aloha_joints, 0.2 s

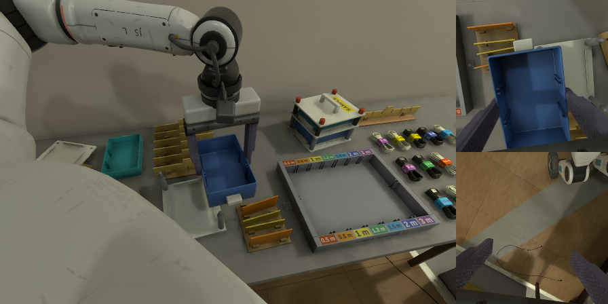R joints 139 88 -117 116 -78 109 -132, 330 -425 218, 0 0 -100, 30 95 0, 128. L joints 119 63 -113 125 -78 85 -66, 363 261 147, 0 -1 -100, -82 57 -1, 101. Torso joints 333. Base. Head 40 46. Camera 132 52 503, 53 45 -72, 64 -76 0
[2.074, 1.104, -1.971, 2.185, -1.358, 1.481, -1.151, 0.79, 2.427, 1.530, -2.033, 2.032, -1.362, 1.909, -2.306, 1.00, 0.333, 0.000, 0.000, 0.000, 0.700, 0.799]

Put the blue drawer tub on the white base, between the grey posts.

[2.075, 1.108, -1.971, 2.187, -1.358, 1.482, -1.153, 0.75, 2.427, 1.530, -2.033, 2.032, -1.362, 1.909, -2.306, 1.00, 0.333, 0.000, 0.000, 0.000, 0.698, 0.799]
